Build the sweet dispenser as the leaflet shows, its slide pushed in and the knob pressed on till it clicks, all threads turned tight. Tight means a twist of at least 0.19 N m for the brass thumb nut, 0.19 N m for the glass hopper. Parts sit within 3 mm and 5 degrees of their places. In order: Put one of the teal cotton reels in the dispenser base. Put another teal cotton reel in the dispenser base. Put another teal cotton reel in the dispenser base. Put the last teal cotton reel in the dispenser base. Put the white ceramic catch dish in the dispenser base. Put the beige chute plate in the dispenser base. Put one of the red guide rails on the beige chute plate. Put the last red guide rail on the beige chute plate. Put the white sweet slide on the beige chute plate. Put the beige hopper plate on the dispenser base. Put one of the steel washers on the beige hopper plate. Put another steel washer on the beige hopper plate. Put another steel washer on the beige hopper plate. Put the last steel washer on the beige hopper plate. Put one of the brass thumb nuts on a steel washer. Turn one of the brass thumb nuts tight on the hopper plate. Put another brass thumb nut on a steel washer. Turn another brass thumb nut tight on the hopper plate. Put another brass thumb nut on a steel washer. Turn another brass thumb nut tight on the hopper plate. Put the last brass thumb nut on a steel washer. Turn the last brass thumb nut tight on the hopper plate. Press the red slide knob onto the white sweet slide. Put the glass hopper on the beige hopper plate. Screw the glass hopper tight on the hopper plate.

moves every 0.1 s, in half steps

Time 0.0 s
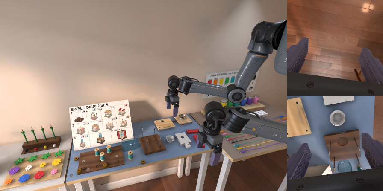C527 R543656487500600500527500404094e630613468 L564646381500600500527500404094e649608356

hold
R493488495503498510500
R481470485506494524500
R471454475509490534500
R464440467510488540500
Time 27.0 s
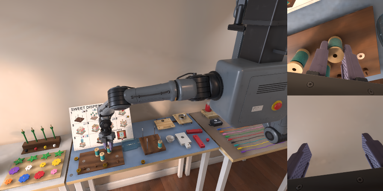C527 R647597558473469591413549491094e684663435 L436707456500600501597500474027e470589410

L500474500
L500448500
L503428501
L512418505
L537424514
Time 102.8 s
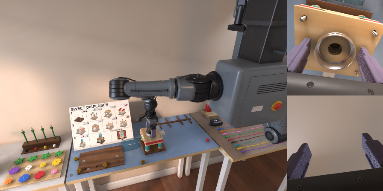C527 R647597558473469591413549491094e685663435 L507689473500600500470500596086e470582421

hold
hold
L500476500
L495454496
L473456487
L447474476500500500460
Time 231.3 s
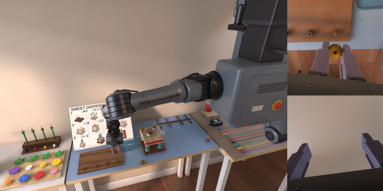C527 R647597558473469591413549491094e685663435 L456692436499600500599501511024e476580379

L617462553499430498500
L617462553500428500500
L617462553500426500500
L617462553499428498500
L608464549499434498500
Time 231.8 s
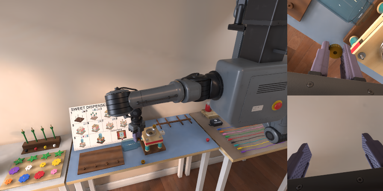C527 R647597558473469591413549491094e685663435 L488681451499600500571501571024e474580385

L592472542499442498500
L562492528499458498500
L535510515500476500500
L514510506502490499500
hold
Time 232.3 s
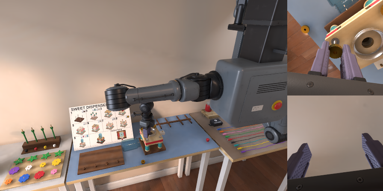C527 R647597558473469591413549491094e685663435 L500680456500600500550500587024e471581396

hold
hold
L501514502
L501526502498498501500
L500526500
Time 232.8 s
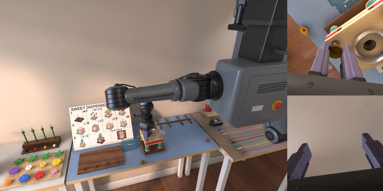C527 R647597558473469591413549491094e685663435 L500684456500600499549501587024e471582398

L500518500
hold
L500502500
hold
hold
L500504500
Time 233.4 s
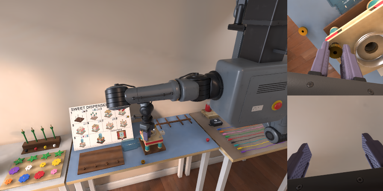C527 R647597558473469591413549491094e685663435 L500686456500600499549501587024e470582399

L500508500500506500500
L500508500500544500500
L500504500500582500500
L500504500500598500500
L500504500500602500500
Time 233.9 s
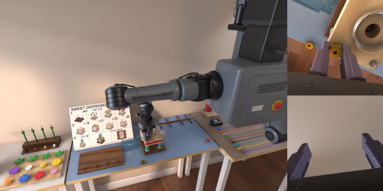C527 R647597558473469591413549491094e685663435 L500687456500600500590501544024e470582399

L500504500500604500500
L500504500500604500500
L500504500500604500500
L500504500500604500500
L500504500500604500500
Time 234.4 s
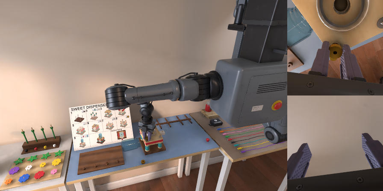C527 R647597558473469591413549491094e685663435 L500687456499600500587500450024e470582399

L500504500500604500500
L500504500500604500500
L500504500500604500500
L500504500500602500500
L500504500500596500510
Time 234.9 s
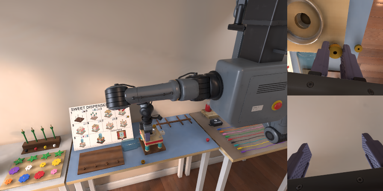C527 R647597558473469591413549491094e685663435 L500687456500600501508501400024e470582399

L500504500500560500509
L500504500500522500500
hold
hold
hold
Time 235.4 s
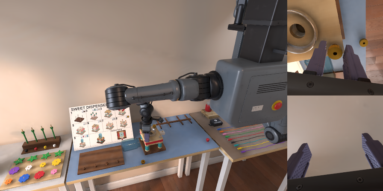C527 R647597558473469591413549491094e685663435 L500687456500600501490501401033e470582399

L500500500500492500500
L500498500500450500500
L500498500500408500500
L500500500500388500500
L500500500500384500500
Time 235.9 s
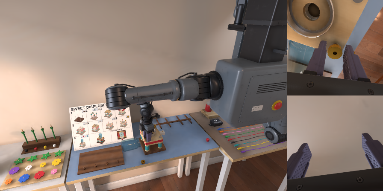C527 R647597558473469591413549491094e685663435 L500687456500600500556500417033e470582399

L500498500500384500500
L500498500500384500500
L500500500500384500500
L501500502500384500500
L501500502500384500500
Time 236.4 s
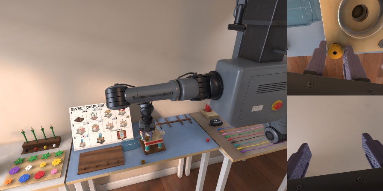C527 R647597558473469591413549491094e685663435 L500687456500600500599500512033e470582400

L500500500500384500500
L500500500500384500500
L500500500500384500500
L500500500500384500500
L500500500500384500500
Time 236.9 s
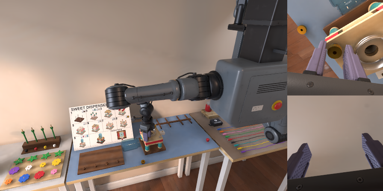C527 R647597558473469591413549491094e685663435 L500687456500600500534500594033e470582400

L500500500500384500500
L500500500500384500500
L500500500500384500500
L500500500500384500500
L500500500500384500500
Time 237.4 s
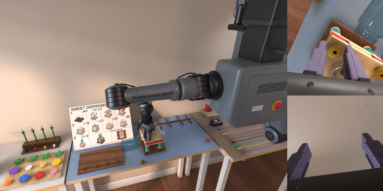C527 R647597558473469591413549491094e685663435 L500687456500600500431500572033e470582399

L500500500500384500500
L500500500500384500500
L500500500500384500500
L500500500500384500500
L500500500500384500500
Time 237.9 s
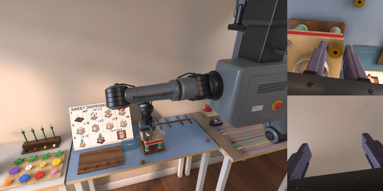C527 R647597558473469591413549491094e685663435 L500687456500600500404500471033e470582399

L500500500500384500500
L500500500500392500467
L500500500500432500500
L500500500500476500500
hold
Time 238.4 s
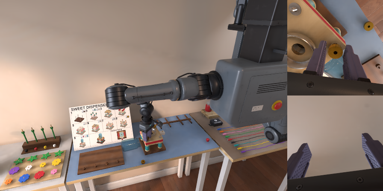C527 R647597558473469591413549491094e685663435 L500687456500600500440500420026e470582400

hold
hold
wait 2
L500500500500550500500
L500500500500598500500
L500500500500614500500
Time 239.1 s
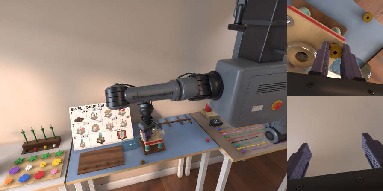C527 R647597558473469591413549491094e685663435 L500687456500600500416500446024e470582399

L500500500500616500500
L500500500500616500500
L500500500500616500500
L500500500500616500500
L500500500500616500500
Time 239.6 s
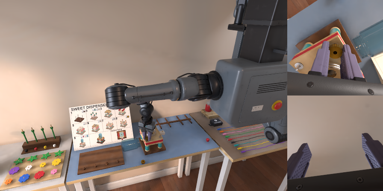C527 R647597558473469591413549491094e685663435 L500687456500600500414500551024e470581399

L500502500500616500500
L500502500500616500500
L500502500500616500500
L500502500500616500500
L500502500500616500500
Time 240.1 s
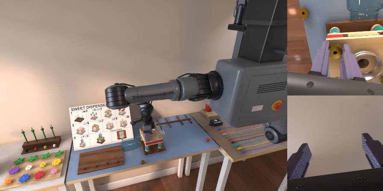C527 R647597558473469591413549491094e685663435 L500687456500600500507500600024e470581399

L500502500500616500500
L500502500500616500500
L500502500500616500500
L500502500500616500500
L500502500501616502500
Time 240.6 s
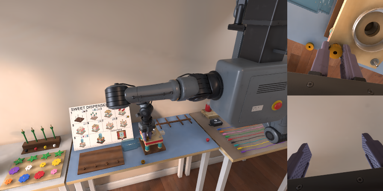C527 R647597558473469591413549491094e685663435 L500687456501600500592500539024e470581399

L500502500501616502500
L501502502500616500500
L501502502500616500500
L501502502500616500500
L501502502500616500500
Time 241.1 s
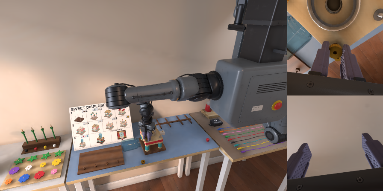C527 R647597558473469591413549491094e685663435 L500687456500600500576500435024e470582400

L501502502500616500500
L501502502500616500500
L501502502500608500510
L501502502500568500509
L500502500500524500500
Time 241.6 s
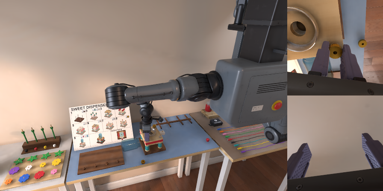C527 R647597558473469591413549491094e685663435 L500687456500600500492500400024e470582400

hold
L500500500500492500500
L500500500500450500500
L500500500500406500500
L500500500500388500500
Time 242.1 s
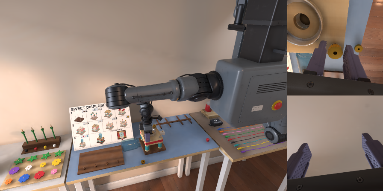C527 R647597558473469591413549491094e685663435 L500687456500600500526500404033e470582400

L500500500500384500500
L500502500500384500500
L500502500500384500500
L500500500500384500500
L500498500500384500500
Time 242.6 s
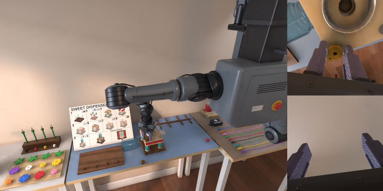C527 R647597558473469591413549491094e685663435 L500688456500600500598500480033e470582400

L500500500500384500500
L500500500500384500500
L500500500500384500500
L500500500500384500500
L500500500500384500500
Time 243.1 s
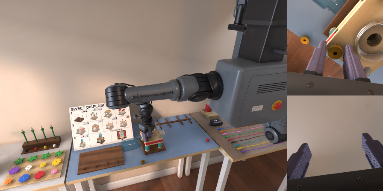C527 R647597558473469591413549491094e685663435 L500688456500600500562500578033e470581400

L500500500500384500500
L500500500500384500500
L500500500500384500500
L500500500500384500500
L501500502499384498500
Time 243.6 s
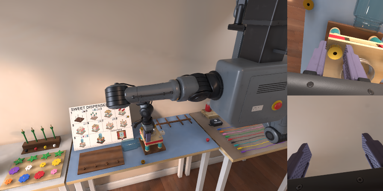C527 R647597558473469591413549491094e685663435 L500688456500600501458499591033e470581400

L501500502499384498500
L500500500500384500500
L499500498500384500500
L499500498500384500500
L500500500500384500500
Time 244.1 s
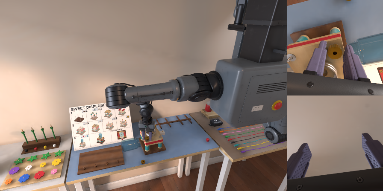C527 R647597558473469591413549491094e685663435 L500688456500600500400500503033e470581400

L501500502500384500500
L501500502500384500500
L500500500500392500467
L499500498500432500500
L499500498500476500500
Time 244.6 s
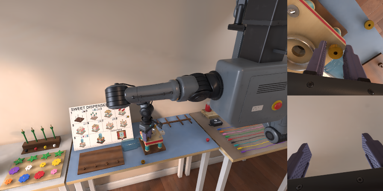C527 R647597558473469591413549491094e685663435 L500688456499600500439500421033e470582400

hold
hold
hold
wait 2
L500500500500548500500
L500500500500598500500
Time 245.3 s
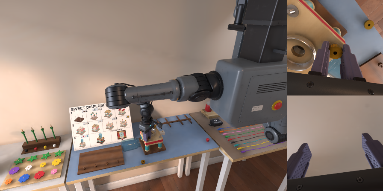C527 R647597558473469591413549491094e685663435 L500688456499600500430500429024e470581400

L500500500500616500500
L500500500500616500500
L500500500500616500500
L500500500500616500500
L500500500500616500500
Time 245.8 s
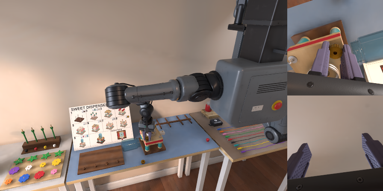C527 R647597558473469591413549491094e685663435 L500688456500600501405500531024e470581400

L500500500500616500500
L500500500498616501500
L500500500500616500500
L500502500500616500500
L500502500500616500500
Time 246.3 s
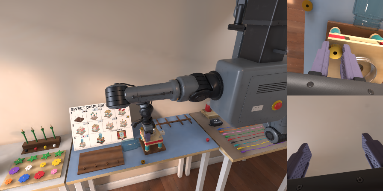C527 R647597558473469591413549491094e685663435 L500688456500600500485500599024e470581400

L500502500500616500500
L500502500500616500500
L500502500500616500500
L500502500500616500500
L500502500500616500500
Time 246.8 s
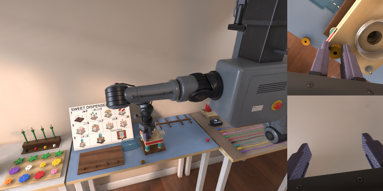C527 R647597558473469591413549491094e685663435 L500688456500600500581500558024e470582400

L501502502500616500500
L501502502500616500500
L501502502500616500500
L501502502500616500500
L501502502500616500500
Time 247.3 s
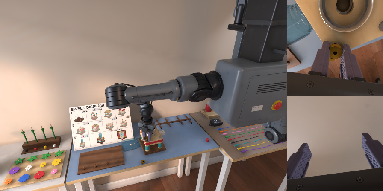C527 R647597558473469591413549491094e685663435 L500688456500600500589500454024e470582400

L501502502500616500500
L501502502500616500500
L501502502500616500500
L501502502500608500510
L501502502500568500500
